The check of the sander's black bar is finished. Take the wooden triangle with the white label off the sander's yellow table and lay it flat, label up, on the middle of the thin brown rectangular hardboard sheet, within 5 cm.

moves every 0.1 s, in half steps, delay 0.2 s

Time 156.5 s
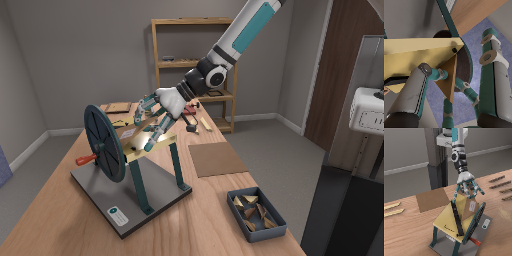C524 R460563394419557487443418491015t500486641i598468641m510513642r490513642l404469643e581453393

Rt500502500i499500500m498498500r502498500l502501501
R502498500500498502500t500502500i498501501r502498500l503501501
Rt500503500i497501501m498498500
Rt500503499r502497499l503501501
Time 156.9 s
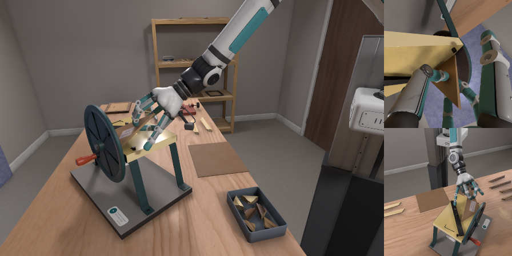C524 R459563394420558481444418487008t500489640i596469642m508510641r492510641l406469643e579454395

Rt500504498i497501502m498497499r502496498l503501501
Ri496501502r503495498l502501501
R504496497t500504498
R504484499498500502500i498500500m497497499
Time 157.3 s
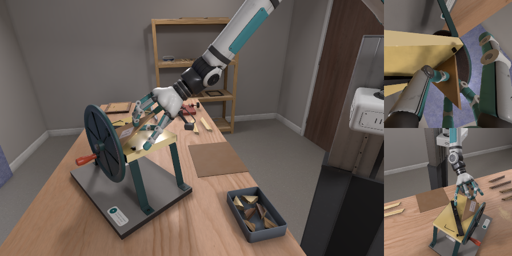C524 R459563394420557481445418486006t500490641i593470644m507509642r493510642l410471645e579454395

R506470501497500507500t500505498i499501500
R511462504496500513500m497497498
R513460506495500517500m497496498r504495497
R516460511496500521500t500505497m497495497
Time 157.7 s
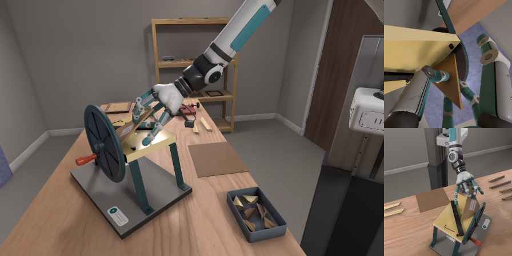C524 R459559394418554480447416488005t500491641i589471645m506509643r493509643l411471645e581453395

R520460517496500521500t500506497r504494496
R531466524496502519500
R545472532496502513500
R559480541499504506500r505494496
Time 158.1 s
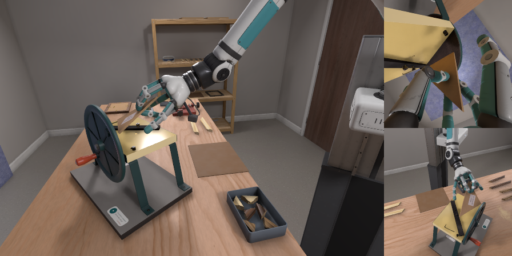C524 R462551396412541479460409490005t500491642i589471645m506509643r493509643l411471645e585450396

R571486549500504500500
R580492554501504496500
R583496557501504494500m497494497
R585504559501506494500
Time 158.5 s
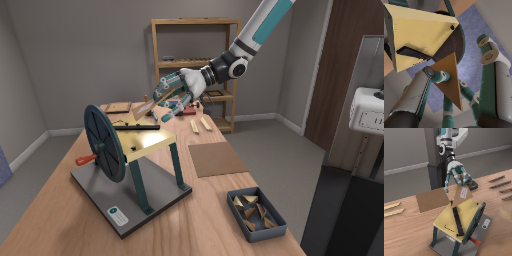C524 R473547405409538481463407492005t500491642i589471645m506509643r493509643l411471645e592445399

R585512559501506496500
R583524557501504496500
R578534554501504494500
R573548551501506494500
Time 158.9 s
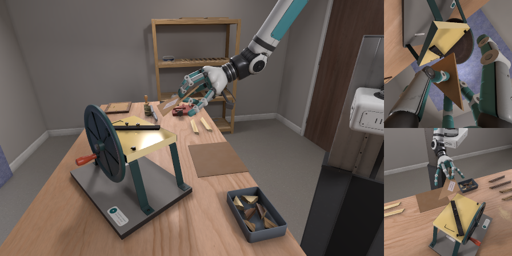C524 R493549419410542485459409493004t500491642i589471645m507509643r493509643l411471645e602440403

R568558548501506494500
R563568543501506494500
R559576539501504494500
R552582535501504496500
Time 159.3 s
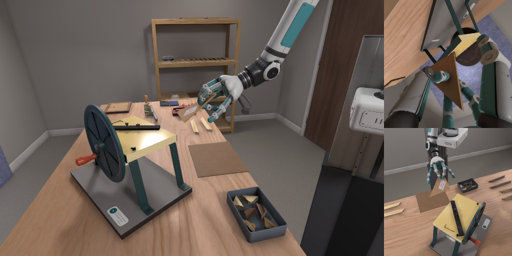C524 R509560430412546488454411494004t500491642i589471645m507509643r493509643l411471645e603441410

R545586530501506496500
R540590525501506494500
R533594522501506494500t500507496m498494497r505493495
R525596515501506494500
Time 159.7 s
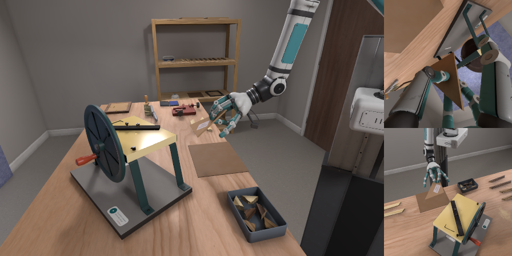C524 R518576437413549491452413495004t500491642i589471645m507509643r493509643l411471645e597449422

R518596511
R511582504502502498500
R506568501502502498500
R504550499
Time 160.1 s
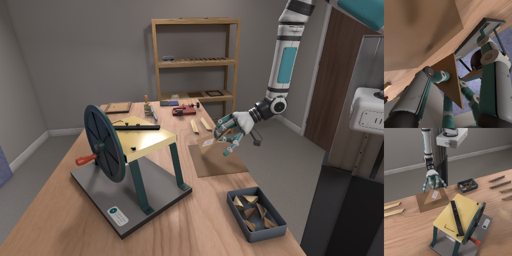C524 R524600441415552494448415497004t500491642i589471645m507508644r494509643l411471645e589464434

R504536497
R502518498
hold
R500498498
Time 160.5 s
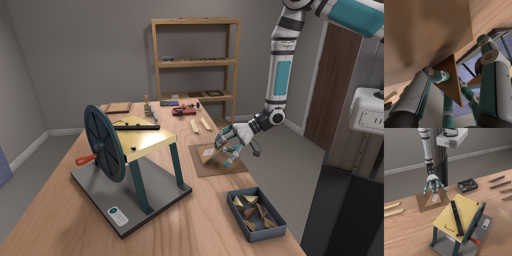C524 R525610441415553495447415497004t500491642i589471645m507508644r494509643l411471645e584475439

hold
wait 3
R499498496
hold
hold
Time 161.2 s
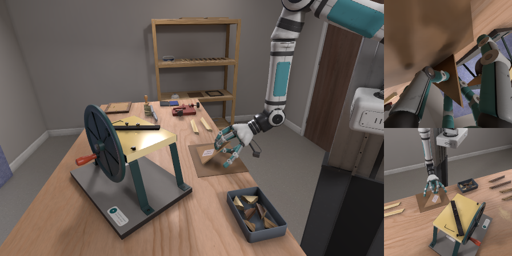C524 R524610441415553495447415497004t500491642i589471645m507508643r494509643l411471645e584475439

hold
R502504498t500504498m499498499r502496498
R504508497t500501500m500499500r500499500
R509504496t500499500m500501500r500501500
R515498495m501501500r500501500
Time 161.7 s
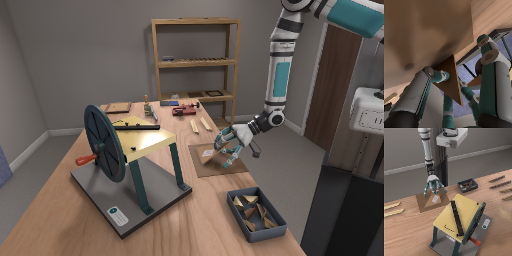C524 R524611441415553495447415497005t500490643i589471645m507508644r494509643l411471645e584476439

R521496494501500496500t500499499r499501499
R527498495500500490500t500499499m501501499
R529502494501500484500t500496500m502503500r497503500
R525508493502500477500t500496500r498503500
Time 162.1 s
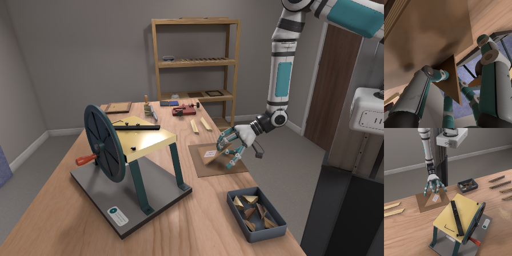C524 R528611441416555495445416497008t500488643i589471645m508509644r493510643l411471645e584476439

R519516494501500475500
R513520495501500475500
R506520497502500477500
R501518496502500481500t500501500
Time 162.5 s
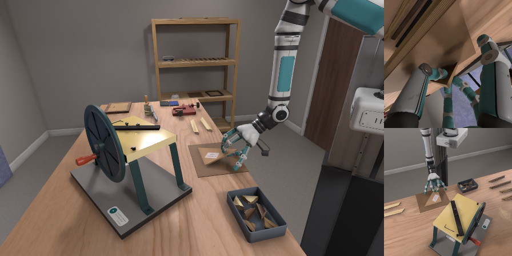C524 R533614440426567495433426496015t500484643i589471645m510512644r491513643l411471645e586471437

R511514496502500487500
R522506496
R528500497500500500500
R530500496
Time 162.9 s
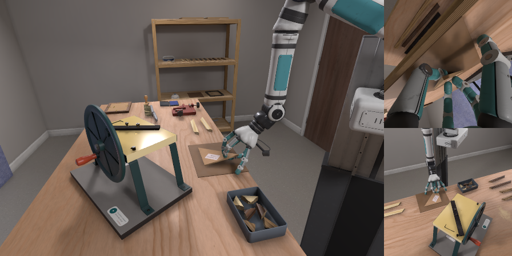C524 R535618439435576496425434495016t500484643i589471645m510512644r491513643l411472645e584470434

R528500497
R526500495
R524500495
R522498498l501498500
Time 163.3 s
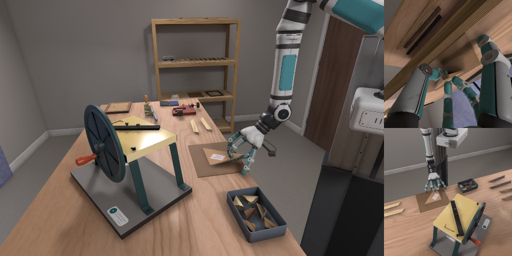C524 R541618439434575496425434495016t500485643i589471645m510513644r491513643l411472645e586469436

R522494498t500501499
R524484495t500499500i504499498m502502500r499501501l496498498
R524468495t500491502i514495492m505507501r495506502l486496492
R522450496t500493503i516494491m503505502r496505503l484495491
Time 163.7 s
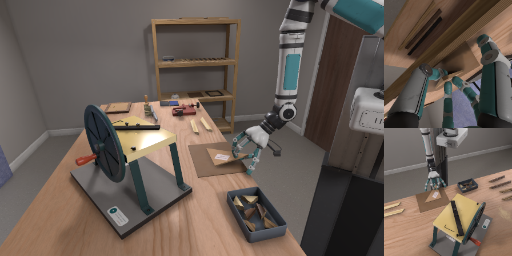C524 R545617439434575496425434495015t500485643i589471645m510513644r491513643l412471645e589469438

R518432497t500491503i515495490m504507502r495507503l484495490
R514420497t500491502i511496491m505508502r494508502l489497492
R510422498t500489501i505498496m506509501r494509501l492498493
R506436497r495507500
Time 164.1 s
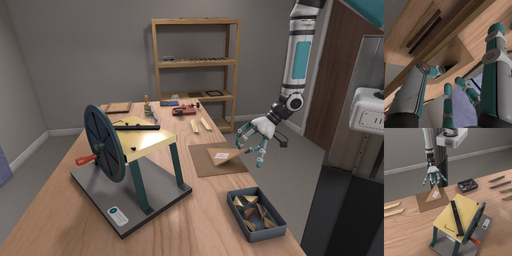C524 R549606438434575496425434495032t500476646i606466635m515519646r486519646l394465635e596459435

R502462498
Ri504499496m501502500l498499498
hold
hold
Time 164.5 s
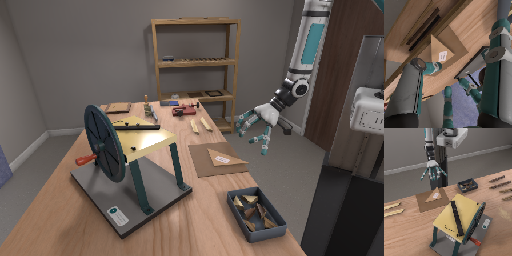C524 R551594438434575496425434495051t500466647i610464632m520527647r481527646l388464630e604448426

hold
hold
R500496498506498499500t500497500m502503500r498503500
R496492499511494496500t500493500m504506500r496506500
R489492498517488493500t500490500m506508500r494508500
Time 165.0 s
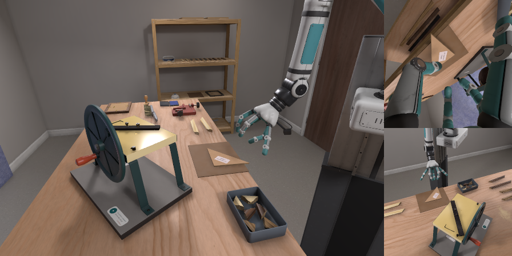C524 R550595438434575496425434495052t500466647i613463629m520527647r480527646l388463629e604448426

R484494499520486490500t500489500m507509500r493509500
R478496500524484487500t500489500m507510500r493510500
R476498501526482485500t500489500m507510500r493510500
R476502501525480483500t500491500m505508500r494508500
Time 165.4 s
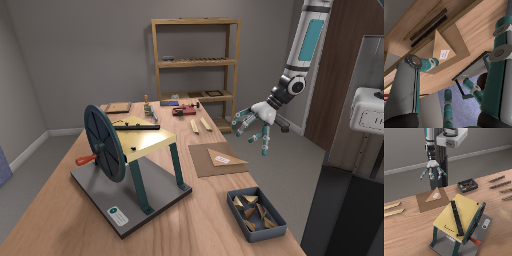C524 R548594439438579500423439483070t500456647i613463629m525535647r475535646l388463629e604445422

R474504503525480483500
R474506503525480481500
R474508501522480479500m501501500
R474512501518480478500
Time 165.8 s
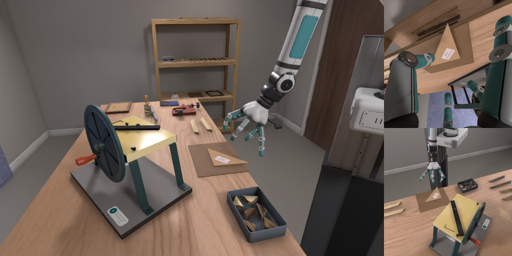C524 R543594439448585507420454461094t500445647i613463629m532544647r468544646l388463629e601444416

R472514501516480477500
R472516503515480475500
R474518503513482473500
R480518504508484476500
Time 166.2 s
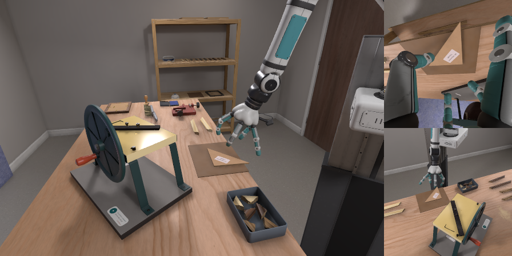C524 R537598440462592513422477442096t500444647i613463629m533545647r467545646l388463629e596446412

R484516501502486481500
R486514501499488484500
R484518501496486480500
R484528503495484474500
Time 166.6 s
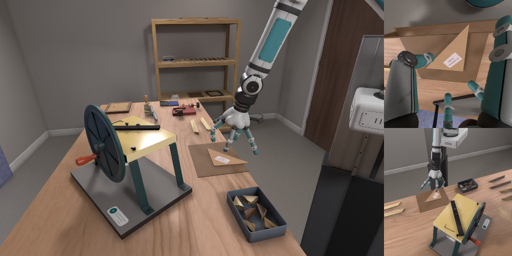C524 R533602441476596515427492432096t500444647i613463629m533545647r467545646l388463629e589450411

R484534503489482474500
R486534503485484476500
R492532502484488483500
R498534500490494490500
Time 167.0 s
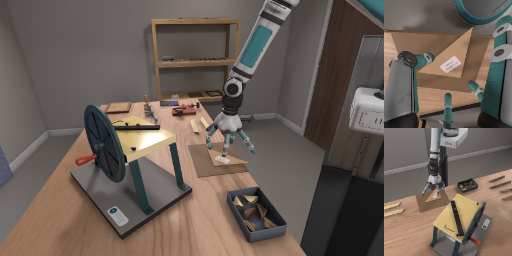C524 R530608441493600506435500424096t500444647i613463629m533545647r467545646l388463629e582457414

R500526500495498495500
hold
hold
hold
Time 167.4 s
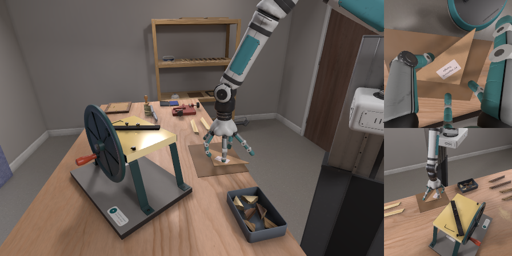C524 R529615442500600500438500421096t500444647i613463629m533545647r467545646l388463629e577465418

R502500500
R502506500
R504514501
R504522501
R502526500
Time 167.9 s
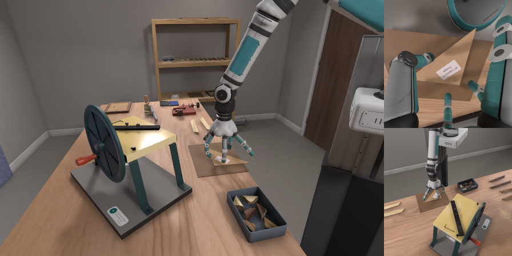C524 R529615442500600500438500421096t500444647i613463629m533545647r467545646l388463629e577466418

R502524498
R502516498
R502508500
hold
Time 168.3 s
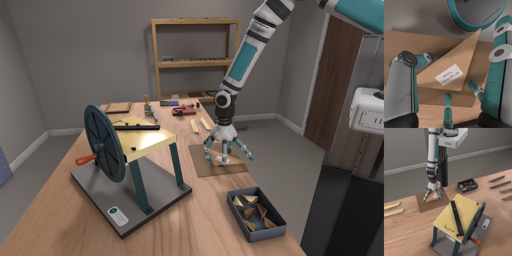C524 R529621442500600500438500421096t500444647i613463629m533545647r467545646l388463629e574469419

hold
Rt500502500m499499500r501499500
Rt500505500m497496500r503496500
Rt500509500m495493500r505493500
Rt500511500m493491500r507491500
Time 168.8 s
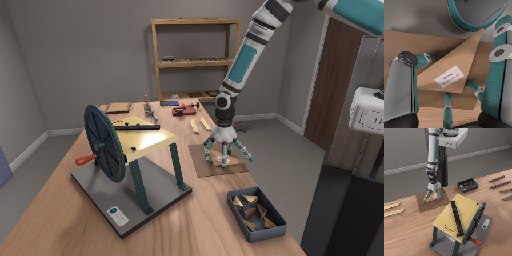C524 R529622442500600500438500421096t500444647i613463629m533545647r467545646l388463629e574470419

Rt500511500m493490500r507490500
Rt500502499i499500501m500500499r501499499l500500501
Rt500504498i496501504m499498499r502497499l504501504
Rt500504498i494502505l506502505
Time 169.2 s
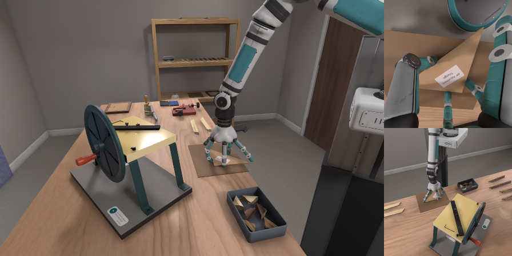C524 R529622442500600500438500421081t500452647i613463629m528539647r471540647l388463629e574470419

R502500498t500507499i494502505m496496499r504495499l507502506
Ri494502505l505502504
Ri494502505l506502505
Rt500505499i494502505m497496499r503496499l506502504
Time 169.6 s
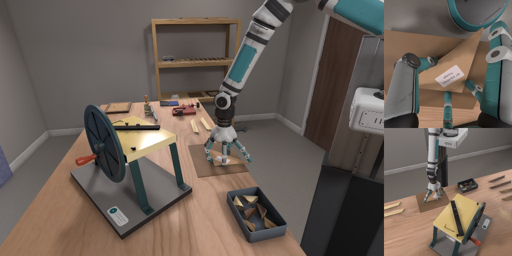C524 R529621442500600500438500421078t500454646i607465634m528538646r472539646l393465634e574470419

Rt500505499i494502504m497495499r504495499l506502504
hold
Ri497501502m497496500l506502504
Ri495502503l507502504
